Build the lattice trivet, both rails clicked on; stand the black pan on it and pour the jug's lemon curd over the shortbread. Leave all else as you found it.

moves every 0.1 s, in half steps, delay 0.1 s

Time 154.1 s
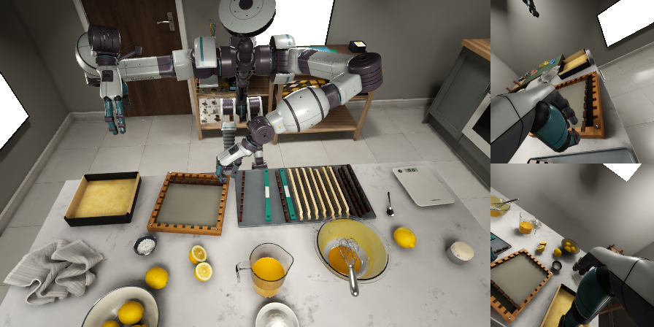C544 R394638450500600500510500401119t521486652i530630654m506630655e330646550 L483708445494600497594507534015t521460654i530425655m506424655e611617491

L544502495502538501500e544576511
L543498492501536503500
L539510499502534501500
L533516498500528500500
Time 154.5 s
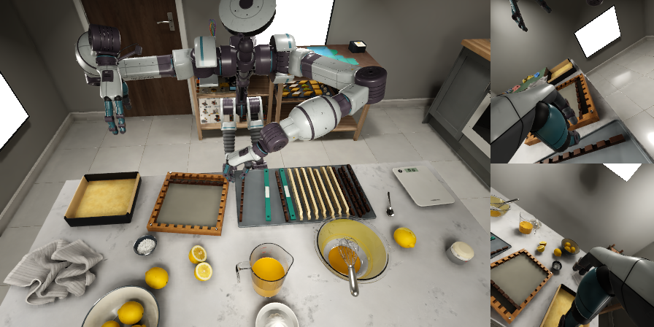C544 R394638450500600500510500401119t521486652i530630654m506630655e330645551 L493709444492600499599508508015t521460654i530425655m506424655e621631494

L523528497500520500500
L514540496501512498500e501530498
L507536499501506498500e496520495
L502522501e496512495
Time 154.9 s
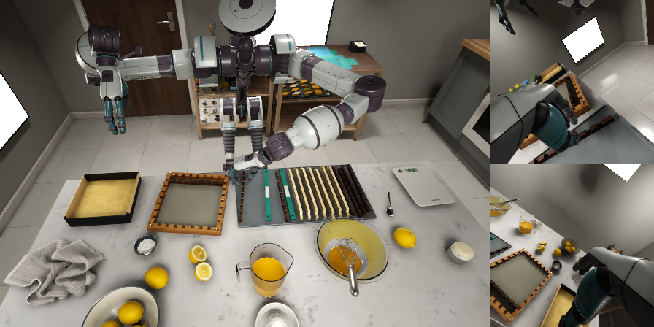C544 R394638450500600500510500401119t521486652i530630654m506630655e330646551 L497715443492600500600508495015t521460654i530425655m506424655e623642495

L500512500e499506497
Re499498502 L498502499500500500500e498500499
Le498498499
hold
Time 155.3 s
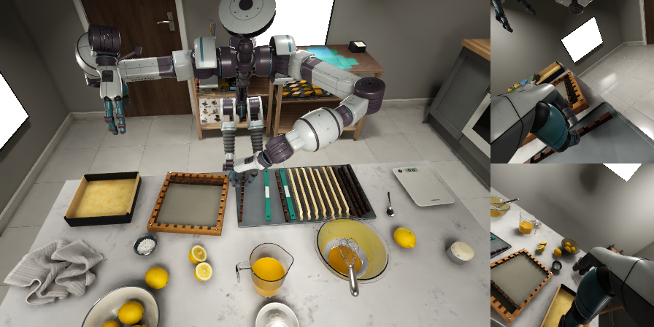C544 R394638450500600500510500401119t521486652i530630654m506630655e330647550 L497717443492600500600508495015t521460654i530425655m506424655e623643494

hold
L503504499498500499500
L504514500
L502520501
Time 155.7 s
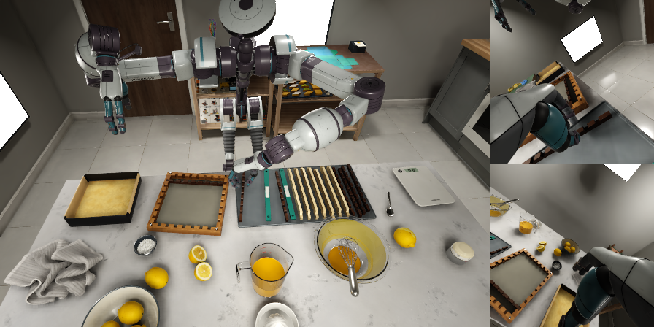C544 R394638450500600500510500401119t521486652i530630654m506630655e330646550 L498718444492600500600508495015t521460654i530425655m506424655e623643494

L500520500
L500518500
L500514500
L500508500
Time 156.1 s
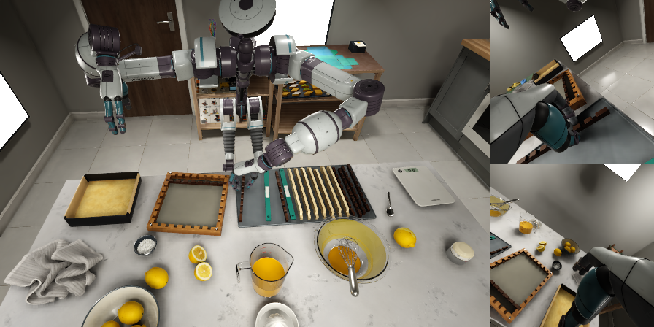C544 R394638450500600500510500401119t521486652i530630654m506630655e330647550 L498722444492600500600508495015t521460654i530425655m506424655e623645494

hold
hold
Lt500496500i500504500m500504500
Lt500494500i500506500m500505500
Lm500505500
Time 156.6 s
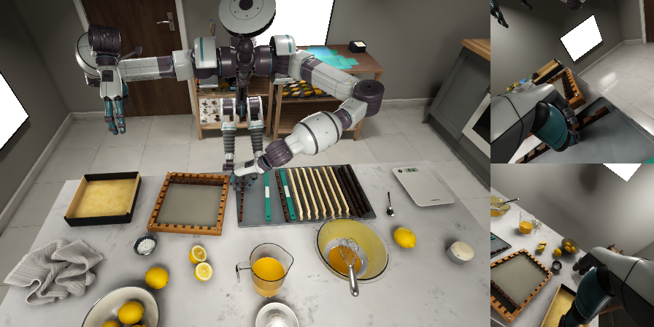C544 R394638450500600500510500401119t521486652i530630654m506630655e330647550 L498723444493600500600507495011t521458654i530427655m506426655e623646494

Lt500496499i500503499m500501499
Lt501492497i500505498m500502499
Lt501490497i500506498
Lt501491497m500503499
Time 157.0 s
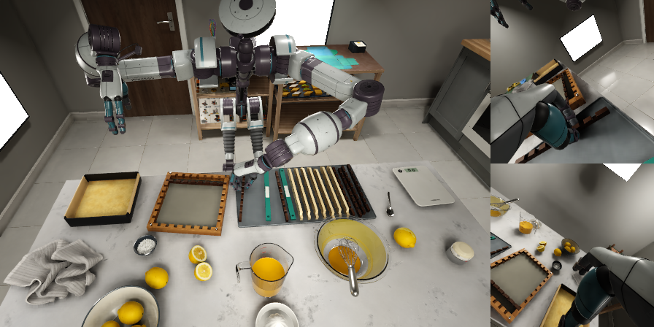C544 R394638450500600500510500401119t521486652i530630654m506630655e330647550 L498723444492600500600507495006t522455653i530429655m506428655e623646494

L500498500t501490497i499507497m500503498
L500492500
L500486500e497484498
L497474501
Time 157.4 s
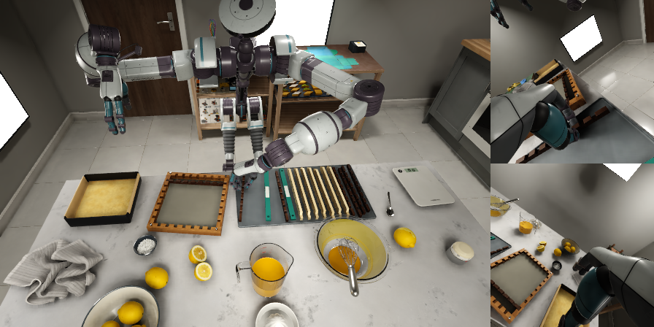C544 R394638450500600500510500401119t521486652i530630654m506630655e330647550 L498722444492600500600508495006t521455653i529429654m506428654e623646494

L496458500498498499500t501490497
L491454500498494499500
L481466501500486500500
L469482501500478500500
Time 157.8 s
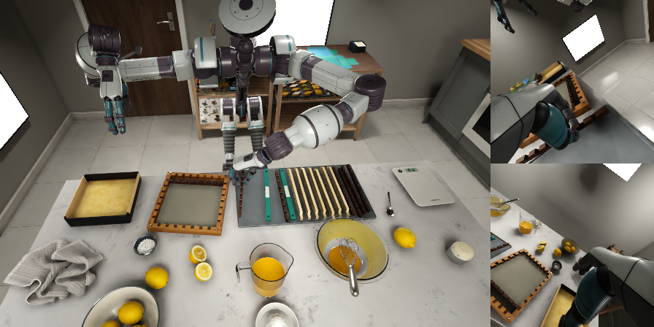C544 R394638450500600500510500401119t521486652i530630654m506630655e330647550 L496714443493600499600507498006t521455653i529429654m505428654e623640494

L462492499500472500500e480452491
Re499496506 L455498498500468500500e467436486
L450502499499464502500e458424485
Re499494506 L450498499497464501500e446412486
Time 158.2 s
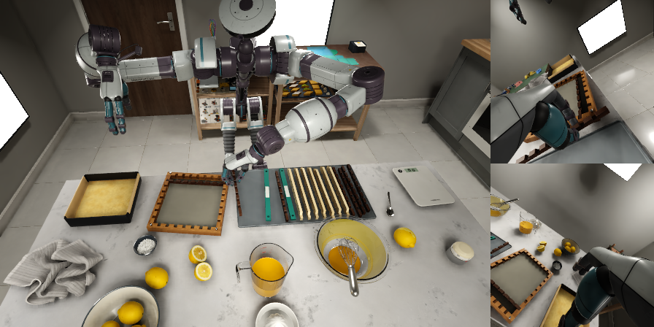C544 R394638450500600500510500401119t521486652i530630654m506630655e331647550 L488712443493600498598507519006t521455653i529429654m505428654e618631492

L454504504498466499500e442420486
L455504502500466500500e447454484
L451496498499466502500e458490481
L451502498497464501500
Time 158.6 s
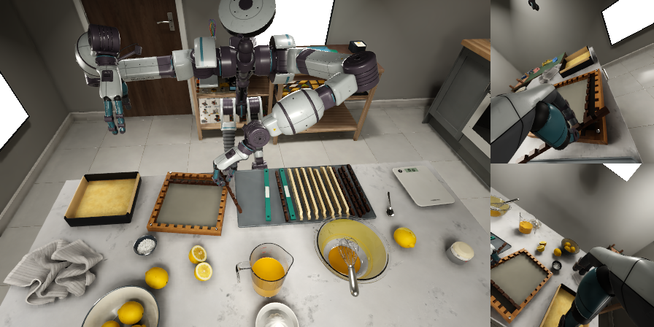C544 R394638450500600500510500401119t521486652i530630654m506630655e330646550 L477712443494600496590507544006t521455653i529429654m505428654e606616489

L450500499497464501500
L448500498497462501500
L449500497498462499500
L448502498498462499500e440520471
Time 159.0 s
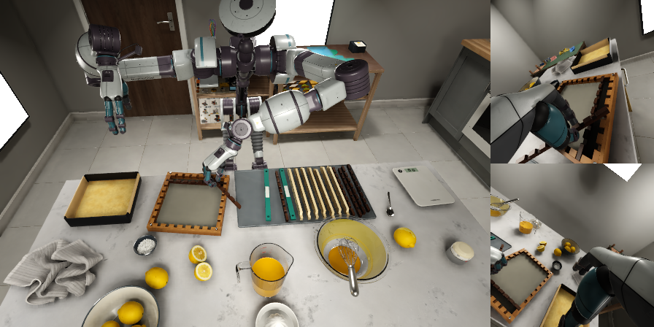C544 R394638450500600500510500401119t521486652i530630654m506630655e330646550 L467712443495600493575509566006t521455653i529429654m505428654e598620484

L448502498497464498500
L448500498497464498500
L450502499498462499500
L448500498498462499500e419506477
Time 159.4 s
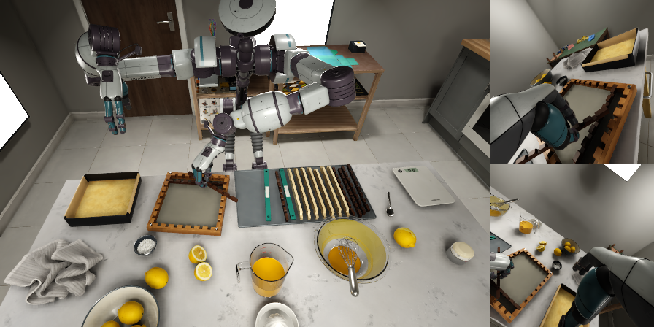C544 R394639450500600500510500401119t521486652i530630654m506630655e330646551 L456712442497600491555509583006t521455653i529429654m505428654e585624478

L448502498498464499500e414504482
L448502498499464497500e410504484
L451500498497462496500e408504488
L453502499497466496500e414508491
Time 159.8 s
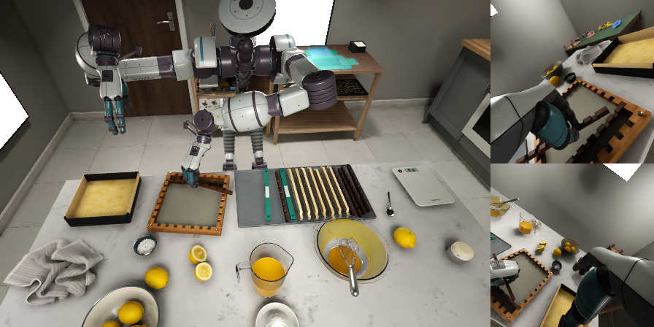C544 R394638450500600500510500401119t521486652i530630654m506630655e330646550 L445712442500599490530510595006t521455653i529429654m505428654e567626474

L459506500498470499500e426518493
L468510500498476499500e447534493
L479508500498486499500e469538494
L489506499498492499500e484532496
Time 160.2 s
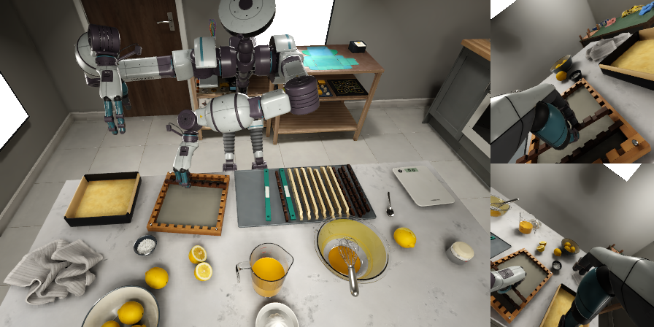C544 R394638450500600500510500401119t521486652i530630654m506630655e330646550 L437713442503599489510511599006t521455653i529429654m505428654e552630472

hold
L500500500
hold
hold
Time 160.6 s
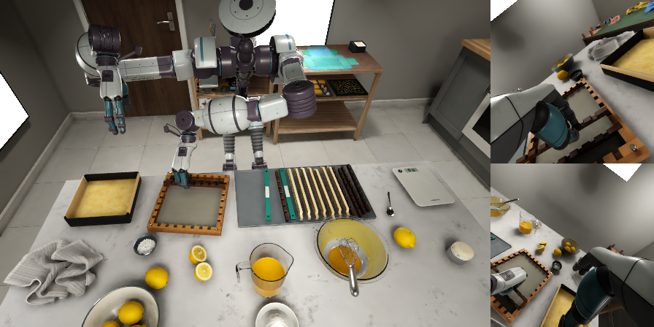C544 R394638450500600500510500401119t521486652i530630654m506630655e330646550 L436714442503599489508511599006t521455653i529429654m505428654e550634472

L500502500501498498500e498512499
L501504503502496497500e497522498
L499506502e499528497
L499508502e506532497
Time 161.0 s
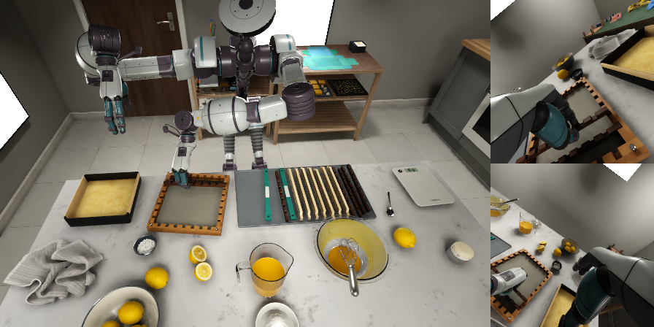C544 R394638450500600500510500401119t521486652i530630654m506630655e330646551 L436714442505599489507510599006t521455653i529429654m505428654e549636472

L500508500e504536497
L500510500e505532498
L497512501e498532499
L495510502e503532499
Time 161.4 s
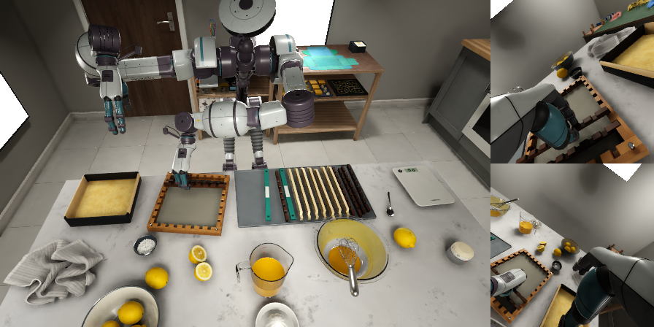C544 R394638450500600500510500401119t521486652i530630654m506630655e330646550 L436716442505599489507510599006t521455653i529429654m505428654e550643471

L497510501498500503500e507536499
L501510498499500506500e513538501
L503516499e515542502
L502514501501500503500e511538501
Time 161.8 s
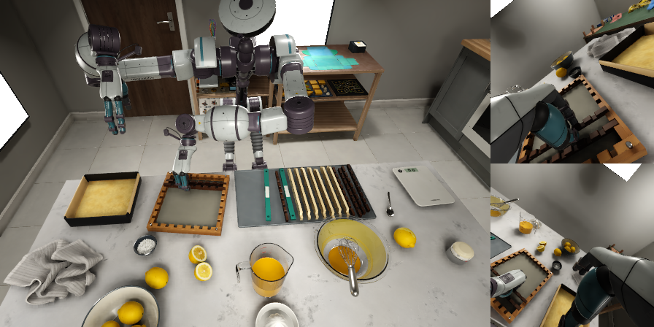C544 R394638450500600500510500401119t521486652i530630654m506630655e330646550 L436718442502599489506511599006t521455653i529429654m505428654e551651471

Lt501489496
L500504500
hold
hold
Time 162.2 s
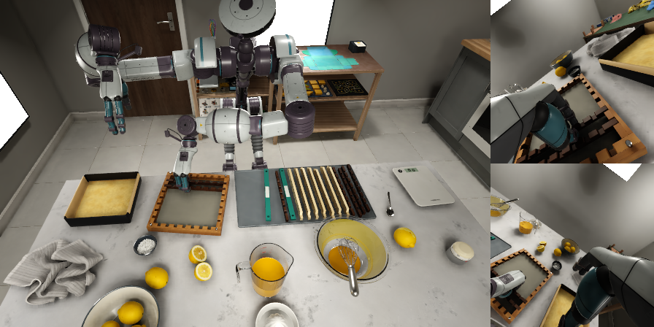C544 R394638450500600500510500401119t521486652i530630654m506630655e330646550 L436720442502599489506510599006t521454653i529429654m505428654e553656471

Lt500492498i500505499
Lt500497500i500502500m500501500
Lt500501500i500500499m500499500
Li500499500
Lm500499500
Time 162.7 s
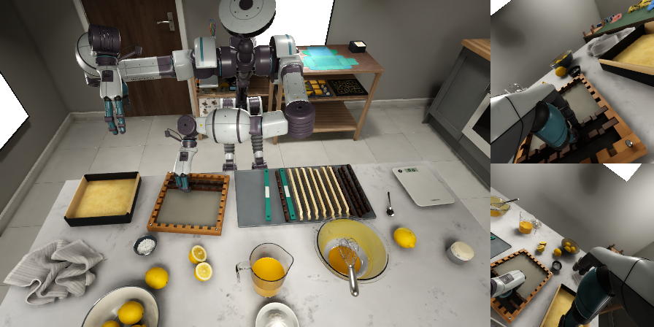C544 R394638450500600500510500401119t521486652i530630654m506630655e330646550 L436720442502599489506510599007t521455653i529428655m505427654e552656471

Lt500501500i500499500m500499500
Lt500502500i500498500m500498500
Lt500503500i500498499
Li500499500m500499500
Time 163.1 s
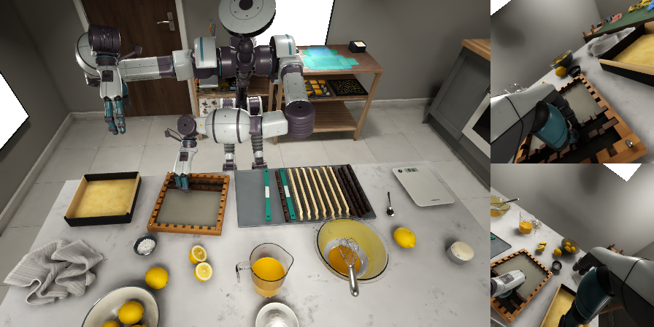C544 R394638450500600500510500401119t521486652i530630654m506630655e330646550 L436720442502599489506510599009t521455653i529427655m505426654e552656471

Lt500504500
Lm500501500
L499490502t500504501
L499478502
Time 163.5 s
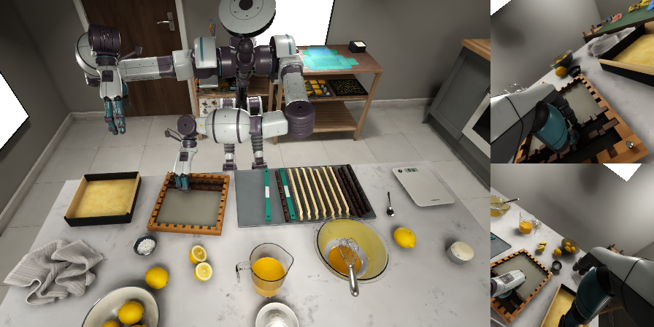C544 R394638450500600500510500401119t521486652i530630654m506630655e330646550 L436720442502599489506510599011t521457652i529425655m505425654e552656471

L502458501500502500500
L510448499500504500500m500499500
L523454497500508500500t501500500i500499500e534470501
L537468495500516500500e558474503
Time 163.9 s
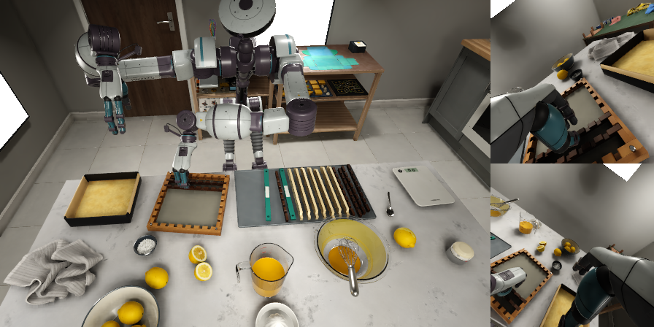C544 R394638450500600500510500401119t521486652i530630654m506630655e330646550 L437713442502599489508510599014t521460653i529425655m505425654e554652471

L558484496502524501500e583486508
L575496494502530501500e610496513
L586500491501534503500e625496522
L590502491502538501500e632498530
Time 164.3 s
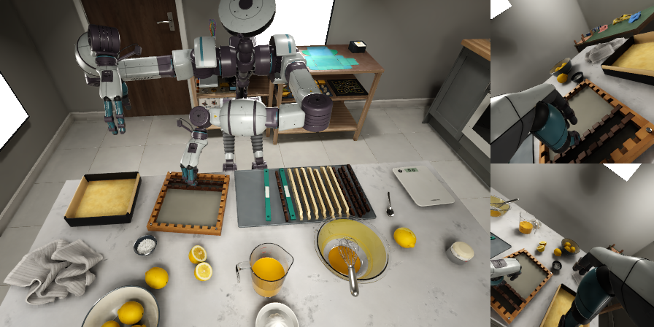C544 R394639450500600500510500401119t521486652i530630654m506630655e330646551 L448708441500599489523510597015t521460653i529425655m505425654e571648473

L591498489502538501500i501500500e630498538
L590498491502538501500e624498544
L590500491502538501500e615494548
L590502491502538501500e610492553
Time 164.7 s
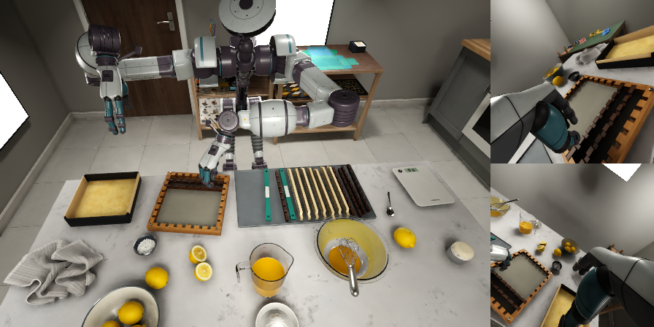C544 R394638450500600500510500401119t521486652i530630654m506630655e330646551 L466708439497599490549510587015t521460653i530425655m505425654e597648480

L591500489502538501500e598490555
L591498489502538501500e588488556
L591498489503536502500e579488556
L591500489503536502500e571490554
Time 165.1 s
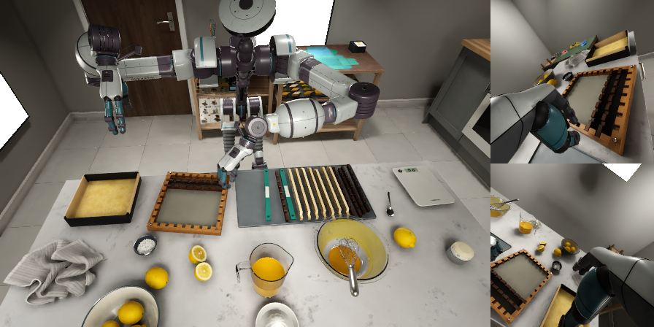C544 R394638450500600500510500401119t521486652i530630654m506630655e330646551 L486708437495600492571509570015t522460653i530425655m505425654e618645491

L589500488502538501500
L589500488500538500500
L589500488503538499500
L589502488503538499500
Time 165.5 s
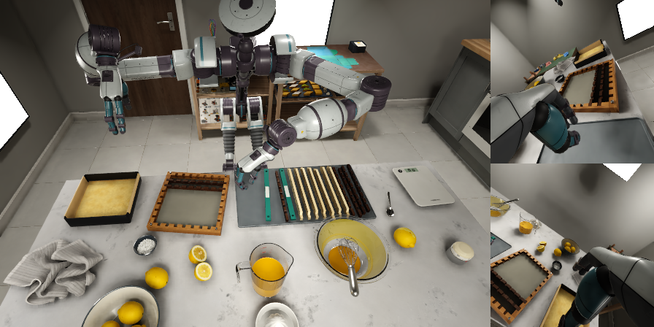C544 R394638450500600500510500401119t521486652i530630654m506630655e330646551 L505708435493600494587509548015t522460653i530425655m505425654e632645502

L589508488503538499500e531530531
L586518489503536499500e523532524
L577532490501532498500e515532518
L562542491501526498500
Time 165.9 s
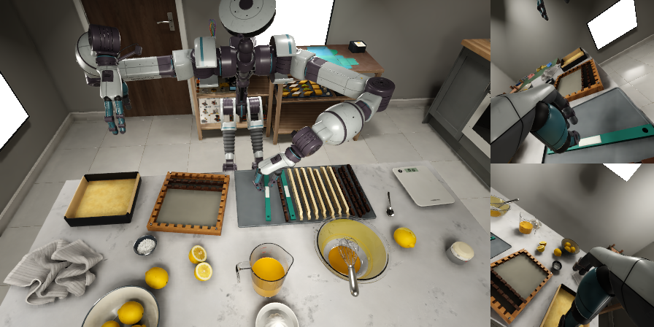C544 R394638450500600500510500401119t521486652i530630654m506630655e330646550 L521709433492600496596508525015t522460653i530425655m505425654e640651510

L542538494501518498500
L525528496503512499500
L512514500
hold
